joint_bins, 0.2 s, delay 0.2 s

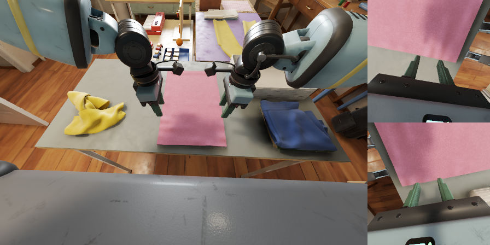R joints 127 38 -94 112 -84 84 -16, 465 -128 87, -1 8 -100, 100 0 -1, 43. L joints 152 26 -124 110 114 -58 160, 465 95 85, -1 -10 -99, -100 -1 1, 43. Torso joints 345. Base. Camera 202 2 429, 51 2 -86, 4 -100 0

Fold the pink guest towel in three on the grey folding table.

128 128 128 127 128 128 127 99 126 129 130 128 127 126 115 100 128 128 128 128
